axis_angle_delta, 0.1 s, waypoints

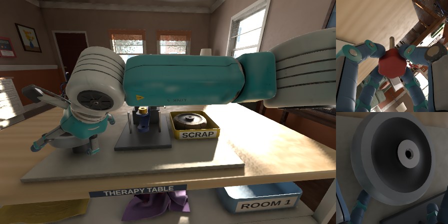R 478 172 72, 54 53 -66, 69 -72 -1, 126, tips 0 -82 118, 82 0 117, 0 82 118, -50 0 123. L 468 403 259, 71 19 -68, -11 98 17, 27, tips 0 20 123, 20 0 123, 0 -21 122, -21 0 122. Camera 169 -12 234, 93 -12 -35, -13 -99 0

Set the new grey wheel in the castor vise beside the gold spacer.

right position: 0.7 0.8 -0.4; rotation: 0.45 -0.89 0.09 0.1; gripper: 12.5; thumb: 0.0 0.0 -0.1; index: 0.0 0.0 0.0; middle: 0.0 0.0 0.1; ring: 0.0 0.0 0.0
left position: 0.0 0.0 0.0; rotation: -0.01 0.99 0.10 0.7; gripper: 1.2; thumb: 0.0 -1.5 -0.8; index: -2.1 0.4 -1.1; middle: -0.2 2.1 -1.1; ring: 2.2 0.2 -1.1
